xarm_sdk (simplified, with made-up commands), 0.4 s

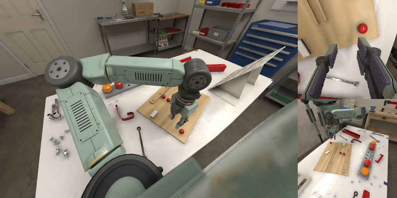R 369 -263 101, 0 1 -100, -100 -6 0, 37. Base. Head -29 48. Camera 225 -38 506, 59 -32 -74, -48 -88 0
arm.set_servo_cartesian([369.5, -262.6, 101.2, -179.9, 0.4, -86.8])
arm.set_gripper_position(262)
base.move(0.0, 0.0, 0.0)
head.move(-28.9, 47.8)

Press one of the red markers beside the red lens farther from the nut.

arm.set_servo_cartesian([334.5, -288.2, 97.8, -180.3, 0.0, -86.8])
head.move(-28.8, 47.7)
